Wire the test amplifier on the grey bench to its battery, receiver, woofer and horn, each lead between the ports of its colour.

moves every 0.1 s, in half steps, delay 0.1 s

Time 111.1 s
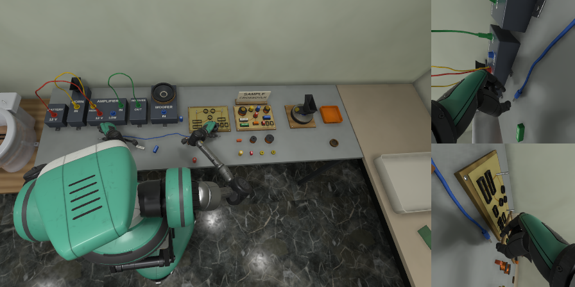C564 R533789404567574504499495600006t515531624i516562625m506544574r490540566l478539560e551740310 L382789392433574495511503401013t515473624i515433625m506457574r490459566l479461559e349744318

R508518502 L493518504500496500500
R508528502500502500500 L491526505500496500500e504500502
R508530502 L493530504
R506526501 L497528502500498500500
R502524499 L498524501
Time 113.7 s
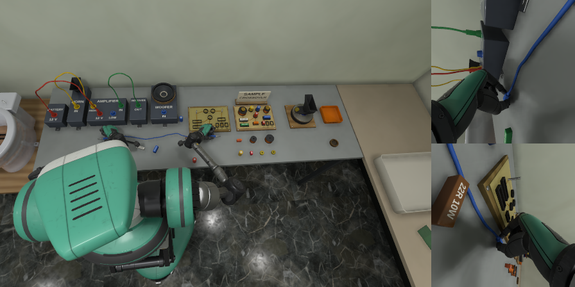C564 R528797405567574504500495600001t515534624i516556625m506544573r490540564l479539558e546746311 L382797393433574493514503401004t514468625i515441627m506457574r490459566l479461559e352746318

Rt502517494m500500497r500500497l501500497 Lt501499500i501506499
Ri502483493m500500497r500500497 Lt502493498i502510497r500500499
Rm500500497l501500498 Lt502486495i503516493m500500497r500500497l500500497
Rm500500497r500500497l500500498 Lt503481493i504520491
Li503519492m500500497r500500497
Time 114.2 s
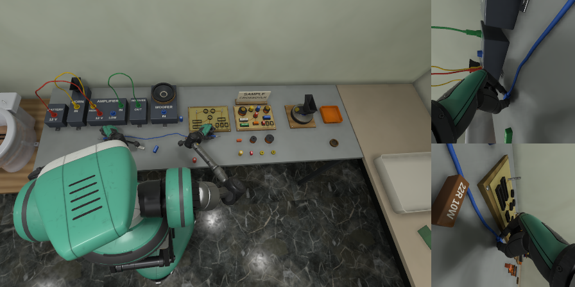C564 R528797405567574504500495600000t515534624i516555625m506544568r490540561l479539555e546746311 L381797393433574493514503401001t514466624i516444626m506457572r490459564l479461558e352746318

Rm500500497r500501497l500500498 Li502520492m500500497r500500497l501499498
Lm500500497l501499498
Rm500500497r500501498l500501498 L500502500t503487496i503515495
L500498500502500499500t501495499i501505499m500500501r500500501l500501501
L500496500504500500500t501500500i499499500m500500502
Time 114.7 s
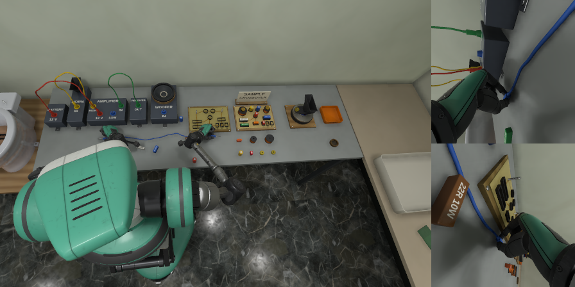C564 R528797404567574504500495600000t515534624i516555625m507544564r490541557l479540552e546746311 L382797393433574493514503401001t513466624i517444626m506457568r490459561l479460555e352746318

Rm500501498r499501499l500501499 L500496500t500501500i499499499
Lt500502500i499498499
R500500500 L500500500t500502499i500498499
L500504500t502496500i501504500m500500504r500500504l500500504
hold
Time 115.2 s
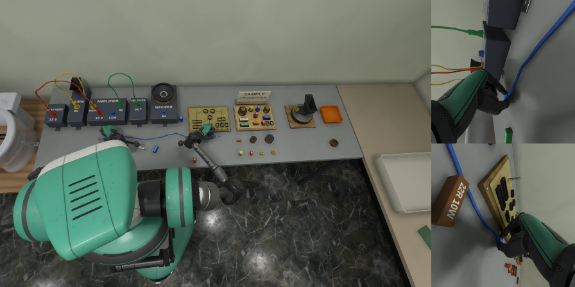C564 R528797404567574504500495600001t515534624i516555625m507545562r490542556l478541551e546746311 L382797393433574495514505401004t513468624i516442625m506457571r490460562l479461556e351746318

L500504500t501498501i500505500
Lt502496499i501505498l501500500
L499504498t503489496i502511495m500500497r500500497l501500497
L499504498t503483493i503516492
Lm500500497r500500497
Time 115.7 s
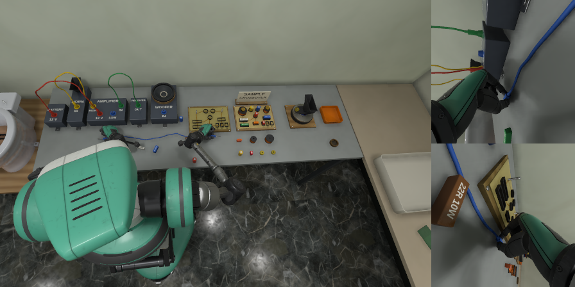C564 R528797405567574504500495600001t515534624i516555625m507545562r490542556l478541551e546746311 L382797393433574495514505401000t514466624i516444625m506456572r490460564l479461557e352746317

Lt503483494i503517493m500500497r500500497l501500497
Lt503484495m500500497
Lm500500497r500500497
Lm500500497r500500497l500500498
hold
Lm500500497r500499497l500499498
